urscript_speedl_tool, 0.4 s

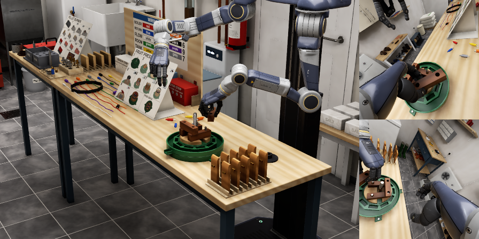R -75 685 2168, 0 100 0, -12 0 -99, 49, tips 15 15 124, 24 79 126, 6 79 125, -10 40 66, -22 39 59. L 127 813 2100, 2 98 21, 99 2 -16, 20, tips 15 -29 124, 23 -65 125, 6 -65 125, -10 -43 56, -22 -42 51. Base. Camera 979, 0 37 93, 100 1 0

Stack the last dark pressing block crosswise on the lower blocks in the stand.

speedl(in_tool([0.000, -0.001, 0.000, 0.00, 0.00, 0.00]), a=5) # right
rq_move(124) # right
set_thumb([0.000, 0.000, 0.000]) # right
set_index([0.000, 0.000, 0.000]) # right
set_middle([0.000, 0.000, 0.000]) # right
set_ring([0.000, 0.000, 0.000]) # right
set_little([0.000, 0.000, 0.000]) # right
speedl(in_tool([-0.012, -0.045, -0.026, 0.25, -0.01, -1.14]), a=5) # left
rq_move(240) # left
set_thumb([0.000, 0.000, 0.000]) # left
set_index([0.000, 0.000, 0.000]) # left
set_middle([0.000, 0.000, 0.000]) # left
set_ring([0.000, 0.000, 0.000]) # left
set_little([0.000, 0.000, 0.000]) # left
set_base([0.000, 0.000, 0.000])
